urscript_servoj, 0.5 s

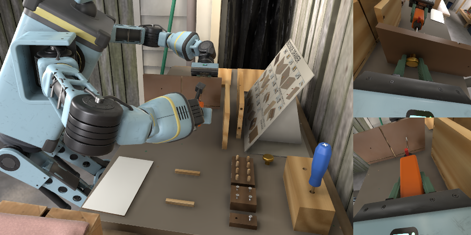R joints 119 72 -106 118 139 -25 111, 479 -186 88, 26 84 -47, 95 -30 0, 42. L joints 109 32 -86 79 138 -62 102, 545 25 97, -25 -83 -50, -96 29 0, 30. Torso joints 341. Base. Camera 298 -1073 551, 11 88 -46, 99 -13 0
servoj([2.0683, 1.2539, -1.8568, 2.0622, 2.4194, -0.4445, 1.9445]) # right
rq_move(158) # right
servoj([1.9017, 0.5519, -1.4947, 1.3735, 2.4053, -1.0818, 1.7826]) # left
rq_move(186) # left
set_torso([0.341])
set_base([0.000, 0.000, 0.0000])

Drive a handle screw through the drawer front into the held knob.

servoj([2.0655, 1.2508, -1.8535, 2.0635, 2.4250, -0.4397, 1.9408]) # right
rq_move(181) # right
servoj([1.9012, 0.5486, -1.4955, 1.3763, 2.4048, -1.0774, 1.7845]) # left
rq_move(254) # left
set_base([0.000, 0.000, 0.0001])
